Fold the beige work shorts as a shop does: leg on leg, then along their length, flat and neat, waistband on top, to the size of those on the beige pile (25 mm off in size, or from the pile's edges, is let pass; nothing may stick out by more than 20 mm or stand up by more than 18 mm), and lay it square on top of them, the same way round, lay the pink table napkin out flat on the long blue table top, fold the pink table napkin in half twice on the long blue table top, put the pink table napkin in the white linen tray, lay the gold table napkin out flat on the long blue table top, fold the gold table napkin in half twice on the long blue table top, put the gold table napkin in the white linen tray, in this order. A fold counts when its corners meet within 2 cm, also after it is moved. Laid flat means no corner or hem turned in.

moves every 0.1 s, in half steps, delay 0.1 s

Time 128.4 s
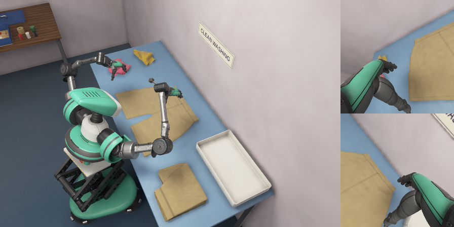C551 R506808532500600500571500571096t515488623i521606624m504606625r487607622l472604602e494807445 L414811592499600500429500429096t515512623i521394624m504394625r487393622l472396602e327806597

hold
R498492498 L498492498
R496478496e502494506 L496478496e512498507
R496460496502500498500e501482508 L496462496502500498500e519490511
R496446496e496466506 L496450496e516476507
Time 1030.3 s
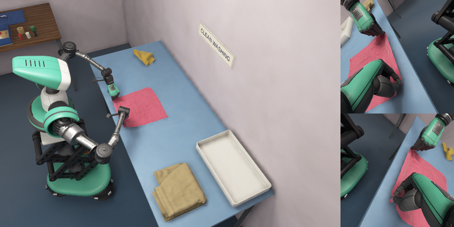C551 R421871531506598484467517593000t514544622i516555624m506545562r490543556l478542551e412816437 L394871590491598515451482585000t509454621i517449624m506455563r490457556l478459551e319799646

R503498490498500498500t501490502i499504501m500499509r500498506l501498508 L493498510t507511504i499493502m500501506r500502509l501502507
R505498486t501484502i498510501m500500507 L493498512t508518503i498486501
R505498486t501489502i499507501r500500502 L493498512t506510502i499493501m500500502r500500504l500500504
R505496486t500490501i499508500m500500502r500500502 L493498514t501509500i499492500m500500502l500500502
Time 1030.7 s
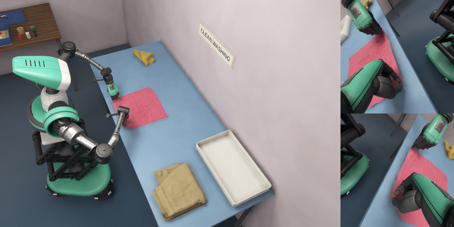C551 R422870529507598481467521592003t515535624i516560625m506543571r490541562l478539558e412815436 L393870592490598518451480585001t515465624i516441625m506456569r490460564l479461558e318799646

R505494486502500502500t500494500i500506500m500500502r500500502 L493496514t499507500i500493500m500500502
R505492488504500502500i500504500r500500502 L493492512496500498500m500500502
R505488490506500502500 L495486510494500496500t499503500m500500502
R505486492506500502500r500499501e493486486 L497484508494500496500m500500502
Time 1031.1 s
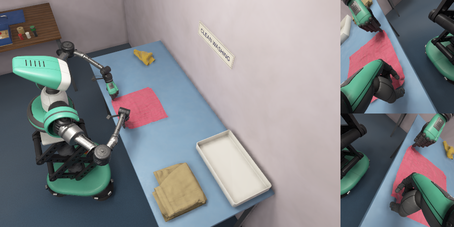C551 R423869526507598482467519592017t515525624i515569625m506544574r490541565l478540559e410814433 L392870594491598517451481585016t515475624i515432625m506456572r490460566l479461560e315799646

R503484492506498504500r500499501 L499484508496500496500m500500502
R504484494 L498486506496500496500
R504484494504500502500 L496486506496500498500
R504484496504500502500 L496484506496500498500
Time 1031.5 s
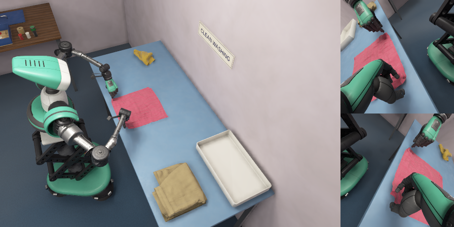C551 R424866525505599486466515593017t515524624i515569625m506544574r490540566l478540559e409812430 L391866596493599513451486586017t515476624i515430625m506457574r490460566l479461560e311799647

R504484496504500502500 L498484506496500498500
R504484496504500502500 L498484504496500498500
R504484494504500502500 L498484506
R502486496 L498486506498500498500
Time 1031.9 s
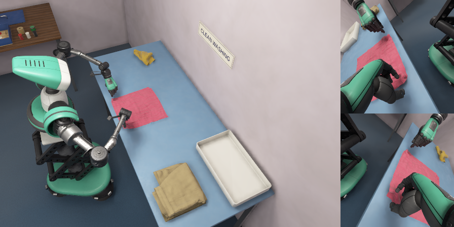C551 R425863524504599489466511593017t515524624i515569625m506544574r490540566l478540559e408811429 L391863597495599510451489586017t515476624i515430625m506457574r490460566l479461560e308799647

R502488496502500500500 L498488504498500498500
R502490498502500500500 L498490502
R502494498 L500492502498500500500
hold
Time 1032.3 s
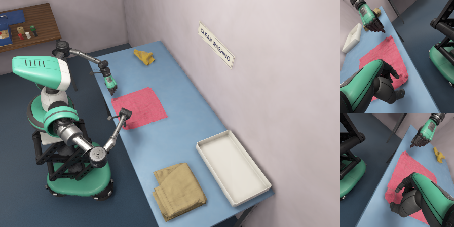C551 R425860523504600491466510594017t515524624i515569625m506544574r490540566l478540559e407810428 L390861598496600508450491586017t515476624i515430625m506457574r490460566l479461560e306799647

hold
hold
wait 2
L498500498
hold
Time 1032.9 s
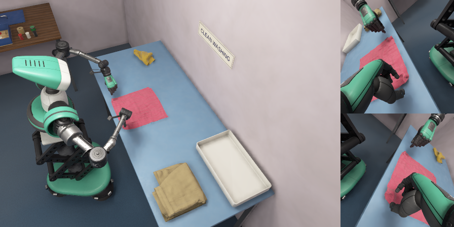C551 R425860523504600491466509594017t515524624i515569625m506544574r490540566l478540559e407810428 L391860598496600508450491586017t515476624i515430625m506457574r490460566l479461560e306799647

hold
hold
R500500504502502502500 L504500498500498498500
R501500510504504502500 L508502493498496496500
R501502516506508502500 L513504489496494496500
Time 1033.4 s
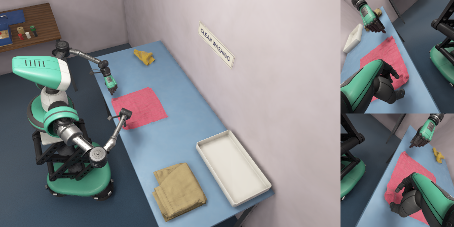C551 R425860524503600492467508594017t515524624i515569625m506544574r490540566l478540559e407810428 L391860598496600507449492586017t515476624i515430625m506457574r490460566l479461560e306799647

R501504522508510501500 L519504487494490496500
R500506526510512501500 L525506484494488494500e514500499
R502508530510514501500 L529508482492486493500e514498499
R500508532510516501500 L529508480491484491500
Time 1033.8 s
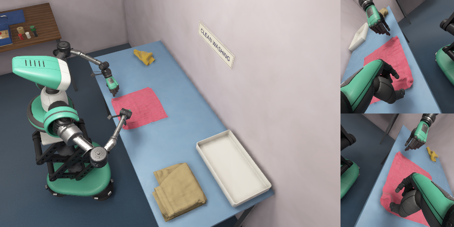C551 R426861528501600497473503596017t515524624i515569625m506544574r490540566l478540559e407811428 L395862595498600503444496583017t515476624i515430625m506457574r490460566l479461560e308799647

R500508532512516501500 L527508480491484491500
R500508532514518501500 L527508480491484491500
R502510530514518501500 L527510480489482491500
R500510528514518503500 L525510482489480491500
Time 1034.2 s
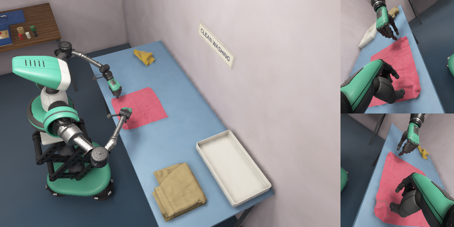C551 R426863536500600507486494599017t515524624i515569625m506544574r490540566l478540559e408813430 L402864590505600496434506575017t515476624i515430625m506457574r490460566l479461560e311800647

R500510526516520503500 L523512484489480489500
R499512522516522501500 L519512487489480489500
R499512518516520501500 L513514489489480489500
R497518516510514501500 L511518489492486493500
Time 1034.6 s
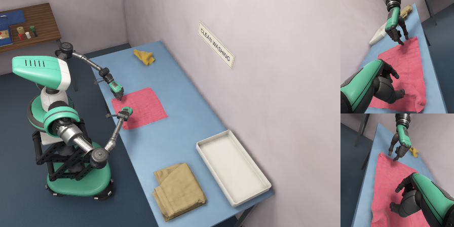C551 R426866542501599517501483599017t515524624i515569625m506544574r490540566l478540559e407815429 L407866587513599490424517563017t515476624i515430625m506457574r490460566l479461560e312802647

R497524518506508500500 L511524489496494496500
R497528516 L509526491498498498500
R499526512 L506526496
R498520506 L504518498
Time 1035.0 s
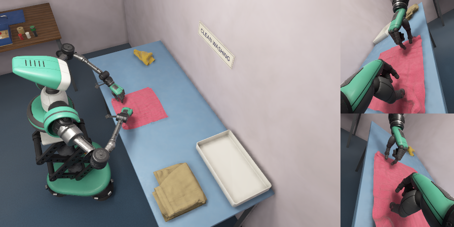C551 R426870545501598521506479598017t515524624i515569625m506544574r490540566l478540559e407818430 L409871585516598487422521559017t515476624i515430625m506457574r490460566l479461560e313804646

R498514502 L502514498e508498499
hold
hold
hold
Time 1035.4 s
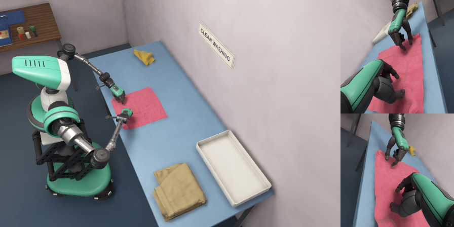C551 R425873546501598521506479598017t515524624i515569625m506544574r490540566l478540559e407820431 L409874584517598487422521559017t515476624i515430625m506457574r490460566l479461560e315804646

R499500490 L492500505
R499500480 L484500507
R498500474 L480500507
R498500474 L480500507
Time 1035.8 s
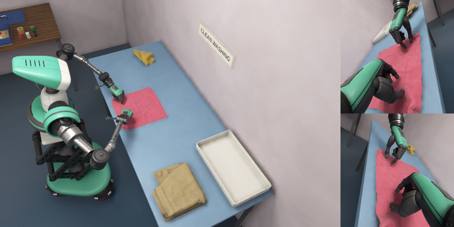C551 R425874543501598521506479598017t515524624i515569625m506544574r490540566l478540559e406819429 L407874585517598487422521559017t515476624i515430625m506457574r490460566l479461560e313804646

R498500474 L481500509
R498500476 L481500509
R500500476 L480500507
R500500476 L480500507
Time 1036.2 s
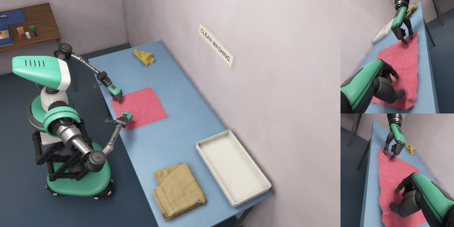C551 R425874538501598521506479598017t515524624i515569625m506544574r490540566l478540559e403817425 L404874587517598487422521559017t515476624i515430625m506457574r490460566l479461560e308804647

R498500476 L482500507
R498500476 L482500507
R498500476 L481500509
R498500474 L481500509
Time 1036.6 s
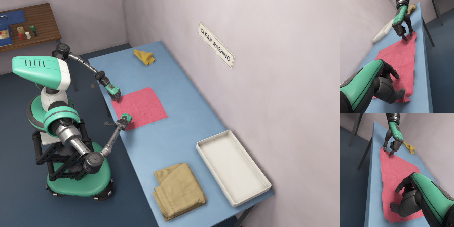C551 R425874533502598521506479598017t515524624i515569625m506544574r490540566l478540559e400814422 L400874589517598487422521559017t515476624i515430625m506457574r490460566l479461560e304804647

R498500474 L482500507
R500500476 L482500507
R500502476 L483500509
R498502476 L481500509
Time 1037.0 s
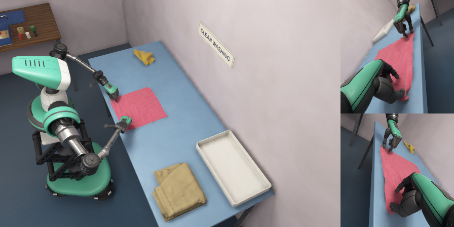C551 R425874528502598521506479598017t515524624i515569625m506544574r490540566l478540559e397812418 L396874590517598487422521559017t515476624i515430625m506457574r490460566l479461560e299804647

R498500474 L481500509
R498500476 L480500507
R498500476 L482500507
R499500478 L484502507
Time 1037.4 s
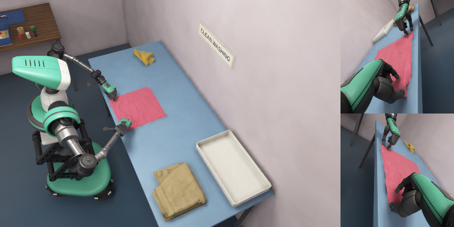C551 R424874522502598521506479598017t515524624i515569625m506544574r490540566l478540559e394809415 L392874592517598487422521559017t515476624i515430625m506457574r490460566l479461560e294804646

R499500486 L490500505
R500500494
hold
L500500500
